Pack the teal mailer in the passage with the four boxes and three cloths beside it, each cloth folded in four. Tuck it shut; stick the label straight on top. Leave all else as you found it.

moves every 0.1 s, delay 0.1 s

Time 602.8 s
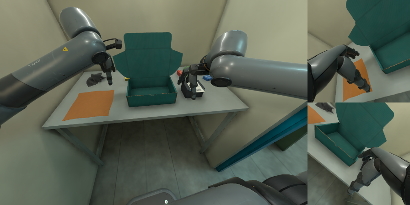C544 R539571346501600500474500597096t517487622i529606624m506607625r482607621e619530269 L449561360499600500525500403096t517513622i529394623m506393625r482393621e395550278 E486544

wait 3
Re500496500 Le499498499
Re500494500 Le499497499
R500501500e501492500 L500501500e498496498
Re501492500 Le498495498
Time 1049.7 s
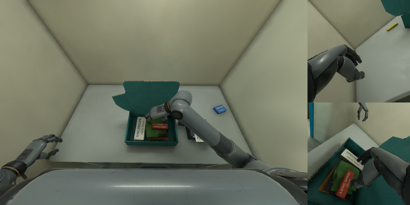C555 R507635314500600504400499503065t517506623i527588625m506588625r487540567e591613256 L376640280499594534500534406029t517476623i526430624m506430624r485430621e420575171 E500554

R543497501
R543498501499499500500e519490481
R544498501e517490481
R543498501500499500500e517489482
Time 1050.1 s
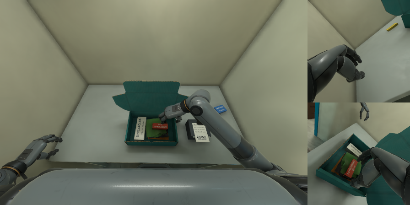C555 R526634314499600504400499502065t517506623i527588625m506588625r487540567e601608248 L376640280499594534500534406029t517476623i526430624m506430624r485430621e420575171 E500554

R542498502e515488484
R542499503500503499500e513489482
R542499504501507499500e510491479
R541500505503510499500
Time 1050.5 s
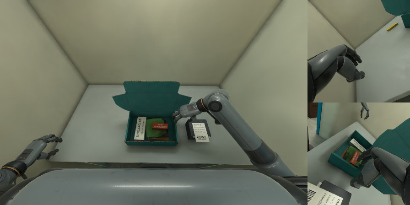C555 R544633315500600504400500504065t517506623i527588625m506588625r487540567e608603239 L376640280499594534500534406029t517476623i526430624m506430624r485430621e420575170 E500554

R541501506503511498500
R541501506503511498500
R540501506503511499500
R540501507503511499500
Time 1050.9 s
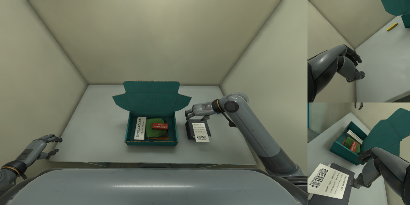C555 R562633318502600509402500520065t517506623i527588625m506588625r487540567e610600230 L376640280499594534500534406029t517476623i526430624m506430624r485430621e420575171 E500554

R540501507503511499500
R540502506503511498500
R539502507503511498500
R537502508503511499500e496502493
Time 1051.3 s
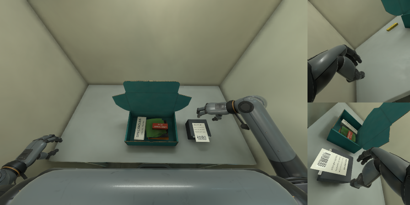C555 R579633321505599513407500536065t517506623i527588625m506588625r487540567e611598223 L376640280499594534500534406029t517476623i526430624m506430624r485430621e420575171 E500554

R534503509503510499500t500499500m500501500
R531504510502511498500
R527505512502513498500i500501500
R523506514502514498500t500499500m500501500
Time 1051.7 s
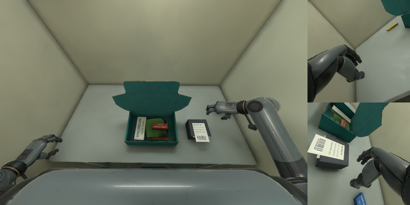C555 R594635326509598515414500551066t517506623i527588625m506588625r487540567e609599221 L376640280499594534500534406029t517476623i526430624m506430624r485430621e420575171 E500554

R520507515501515498500
R519507515501515498500t500498500i500501500m500501500
R518507516502514498500t500499500
R518508516502514498500t500498500i500502500m500502500
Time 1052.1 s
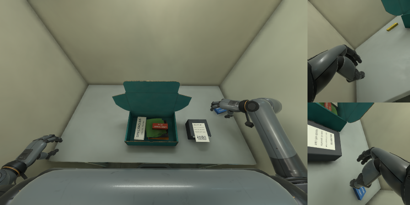C555 R603638332515598514427501569068t517505623i527589625m506589625r487540567e608601223 L376640280499594534500534406029t517476623i526430624m506430624r485430621e420575171 E500554

R517508516501514498500t500499500i500501500m500501500
R517508516501514498500t500498500i500502500m500502500
R517508516502514498500t500499500i500501500m500501500
R517509516502514498500t500498500i500502500m500502500
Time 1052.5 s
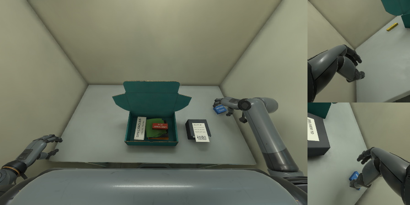C555 R611641339520597512443501582071t517503623i528590625m506591625r487540567e607603227 L376640280499594534500534406029t517476623i526430624m506430624r485430621e420575171 E500554

R517511515502514498500
R516513515501512498500
R515515515501508499500
R515517515500506500500
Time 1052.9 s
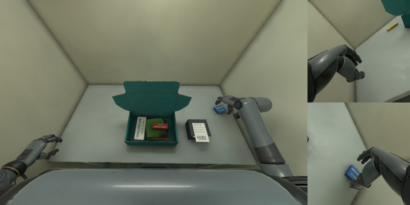C555 R618646346524597510460500592073t517502623i528592625m506592625r487540567e604606233 L376640280499594534500534406029t517476623i526430624m506430624r485430621e420575171 E500554

R515518514500506500500
R510513510
hold
hold
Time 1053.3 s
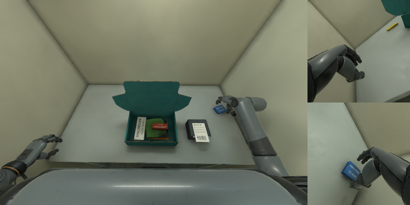C555 R623653351524597508466500594074t517502623i528592625m506592625r487540567e602608239 L376640280499594534500534406029t517476623i526430624m506430624r485430621e420575170 E500554

R500500499
hold
hold
hold
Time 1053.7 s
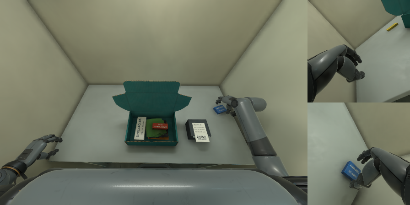C555 R623653351524597509466500594074t517502623i528592625m506592625r487540567e603608239 L376640280499594534500534406029t517476623i526430624m506430624r485430621e420575171 E500554

R502505503
R504510506500500501500
R505513508499500503500
R506513507
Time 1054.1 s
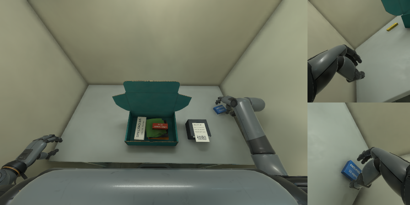C555 R624655353523597508466500594074t517502623i528592625m506592625r487540567e602608241 L377640280499594534500534406029t517476623i526430624m506430624r485430621e420575171 E500554

R505513504
R502513501
R500514500
R500513500
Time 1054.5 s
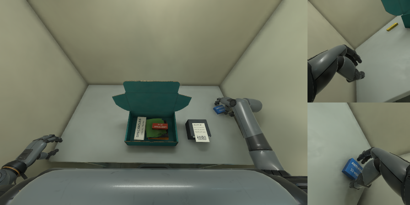C555 R626661354521597507466500594074t517502623i528592625m506592625r487540567e602608244 L376640280499594534500534406029t517476623i526430624m506430624r485430621e420575170 E500554

R501508501
hold
hold
hold
R500500500t500506500i500495500m500495500
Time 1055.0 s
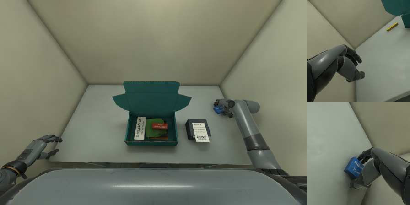C555 R626664355521597508466500594074t517502623i528592625m506592625r487540567e601608245 L377640280499594534500534406029t517476623i526430624m506430624r485430621e420575171 E500554

Rt500512500i499489500m500489500
Rt500513500i499489500m500488500
Rt500512500i499489500m500488500
Rt500510500i499488500m500488500
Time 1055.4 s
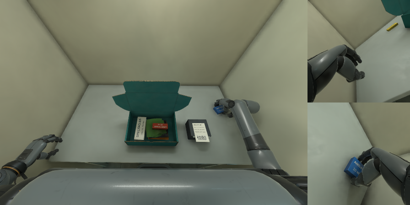C555 R626664355522597508466500594053t517513624i527582625m506582625r487540567e601608245 L377640280499594534500534406029t517476623i526430624m506430624r485430621e420575171 E500554

Rt500499500i500500499m500499500
Rt501507500i500499500m500498499r500500499
Rt501516498i500497499m500496498r500500497
Rt501520497i500493499m500492497
Ri499492499r500500497
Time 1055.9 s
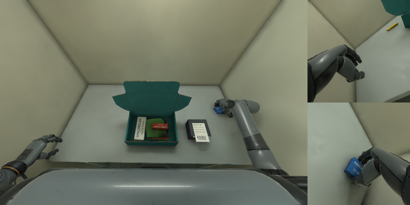C555 R626664355522597508466500594051t517513624i527581625m506580625r487540566e601608245 L376640280499594534500534406029t517476623i526430624m506430624r485430621e420575171 E500554

Rt501519497i499489499m500488498r500500497
Rr500500497
Rr500500497
Rr500500497
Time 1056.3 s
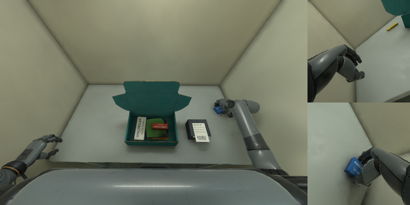C555 R626664355522597508466500594049t516515624i527580624m506580625r487540561e601608245 L376640280499594534500534406029t517476623i526430624m506430624r485430621e420575171 E500554

hold
Rt502519497r500501498
hold
hold
R497491498r500501499
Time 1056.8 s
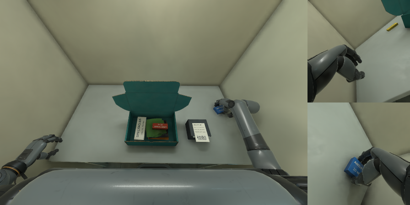C555 R626664355522597508466500594049t517514624i527580624m506580625r487541558e601608245 L376640280499594534500534406029t517476623i526430624m506430624r485430621e420575171 E500554

R494483496500499500500
R492479494
R489480492500498501500r500501499e500501490
R487480490500493501500
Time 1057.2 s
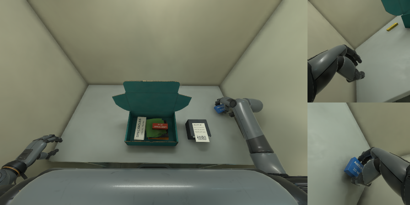C555 R623657353522597508464500593049t517514624i527580625m506580625r487542557e602608242 L376640280499594534500534406029t517476623i526430624m506430624r485430621e420575171 E500554

R485481487500487500500
R484482485500484500500
R482482484499483500500
R481483483499483500500
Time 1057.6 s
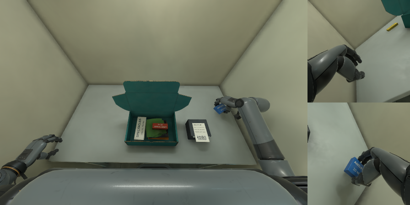C555 R616649347520597512447500585049t517514624i527580625m506580625r486543556e605606236 L376640280499594534500534406029t517476623i526430624m506430624r485430621e420575170 E500554

R480483483500483501500
R479484483500483501500
R479487483500483501500
R478490484499483501500
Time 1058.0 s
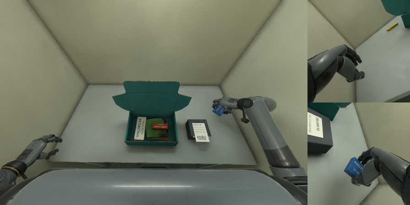C555 R607642339516597517428500569049t517514624i527580625m506580625r486543556e608602230 L376640280499594534500534406029t517476623i526430624m506430624r485430621e420575171 E500554

R477491485499484500500
R476494485500485500500
R475495485500485501500
R476496486499486501500
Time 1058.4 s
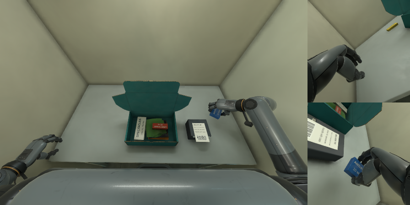C555 R597639333512597520414500551049t517514624i527580625m506580625r486543556e610599226 L376640280499594534500534406029t517476623i526430624m506430624r485430621e420575170 E500554

R476496486499485500500
R475497486500485500500
R475497487500486501500
R475497487499486501500
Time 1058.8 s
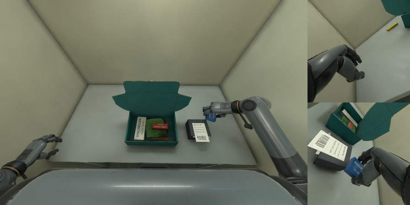C555 R586637326507597522405500531049t517514624i527580625m506580625r486543556e611598224 L376640280499594534500534406029t517476623i526430624m506430624r485430621e420575170 E500554

R474497487500485500500
R473497488500485500500
R471498490499486501500
R467498493500490501500
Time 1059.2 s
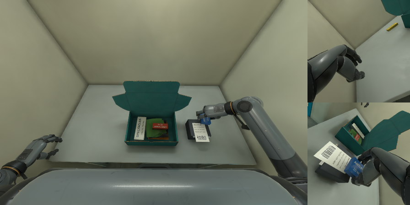C555 R575636321502597523400500509049t517514624i527580625m506580625r486543556e612597224 L376640280499594534500534406029t517476623i526430624m506430624r485430621e420575171 E500554

R465499494500495500500
R462500496500497500500e494508507
R460500498500497500500e493510511
R459500499500497500500e493510513
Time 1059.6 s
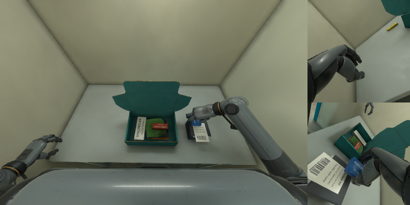C555 R559636319500597522400500501049t517514624i527580625m506580625r486543556e611599227 L376640280499594534500534406029t517476623i526430624m506430624r485430621e420575171 E500554

R458500499500498501500
R458500499500498501500
R459500499500497500500
R459500499500497500500
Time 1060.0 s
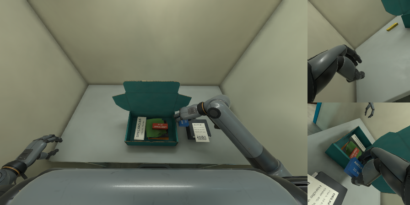C555 R541636318500597522400500497049t517514624i527580625m506580625r486543556e608603234 L376640280499594534500534406029t517476623i526430624m506430624r485430621e420575171 E500554

R458500499500497501500
R459500498500499501500e482514517
R458500498500501500500
R458500498
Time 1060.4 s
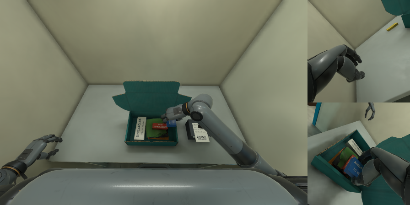C555 R523636317499598522400500494049t517514624i527580625m506580625r486543556e602608242 L376640280499594534500534406029t517476623i526430624m506430624r485430621e420575170 E500554

R458500498501502500500
R458501498
R458500498500502501500e473512514
R460501498500502501500e472511513
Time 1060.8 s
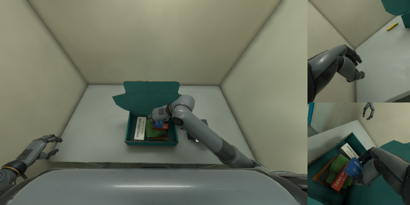C555 R505637316500597522400501497049t517514624i527580625m506580625r486543556e592613250 L376640280499594534500534406029t517476623i526430624m506430624r485430621e420575170 E500554

R461501498e473509512
R464503498500502500500
R468506498
R474510498501502501500
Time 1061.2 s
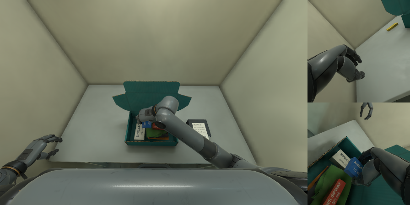C555 R489638315501598522400501500049t517514624i527580625m506580625r486543556e580617256 L377640280499594534500534406029t517476623i526430624m506430624r485430621e420575171 E500554

R479512498501502501500
R484515498500502500500
R488515498500502500500
R494510499
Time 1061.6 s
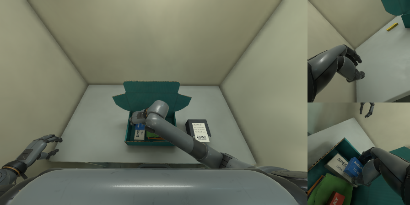C555 R480643315501598522400501503049t517514624i527580625m506580625r486543556e574619257 L376640280499594534500534406029t517476623i526430624m506430624r485430621e420575171 E500554

hold
hold
hold
hold
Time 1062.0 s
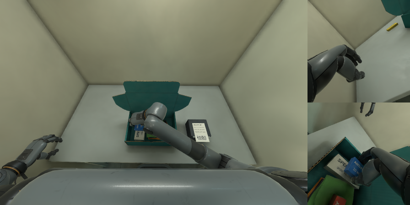C555 R479645315501597522400500504049t517514624i527580625m506580625r486543556e573619256 L376640280499594534500534406029t517476623i526430624m506430624r485430621e420575171 E500554

R501505501
R501511502
R501514503
R501512502
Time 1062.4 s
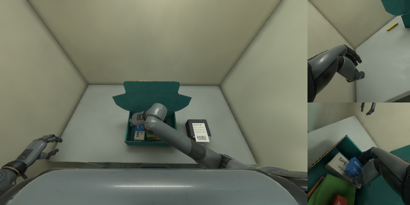C555 R479648315501597522400500504049t517514624i527580625m506580625r486543556e573619256 L377640280499594534500534406029t517476623i526430624m506430624r485430621e420575171 E500554

R501509501
R500505501
R500503500
R500503500
